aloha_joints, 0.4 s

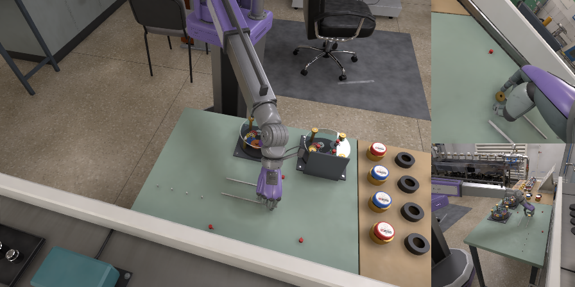R joints -46 80 289 -17 -46 29, 665 613 15, 0 0 -100, 90 43 0, 14, tips 15 25 122, 15 71 123, 7 37 87, -9 32 78, -18 32 70. Torso joints 706. Base. Camera 1114 718 852, -52 -37 -77, -54 84 -4
[-0.811, 1.389, 0.289, -0.300, -0.798, 0.509, 0.15, 0.015, 0.025, 0.122, 0.015, 0.071, 0.123, 0.007, 0.037, 0.087, -0.009, 0.032, 0.078, -0.018, 0.032, 0.070, 0.706, 0.000, 0.000, 0.000]

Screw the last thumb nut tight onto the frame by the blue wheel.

[-0.812, 1.389, 0.289, -0.301, -0.798, 0.510, 0.04, 0.015, 0.032, 0.122, 0.016, 0.064, 0.123, 0.007, 0.036, 0.087, -0.009, 0.032, 0.078, -0.018, 0.032, 0.070, 0.706, 0.000, 0.000, 0.000]
